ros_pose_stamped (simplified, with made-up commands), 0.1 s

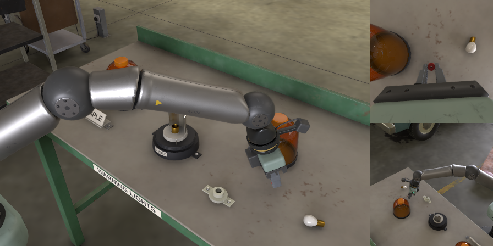R 574 -528 39, 23 -21 -95, -65 -76 1, 18. Camera -7 -753 662, 60 52 -61, 65 -76 -2
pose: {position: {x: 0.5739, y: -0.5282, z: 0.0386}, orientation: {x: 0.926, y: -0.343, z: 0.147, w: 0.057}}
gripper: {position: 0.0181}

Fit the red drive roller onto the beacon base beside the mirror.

pose: {position: {x: 0.5634, y: -0.4876, z: 0.0546}, orientation: {x: 0.959, y: -0.237, z: 0.151, w: 0.039}}
gripper: {position: 0.0097}
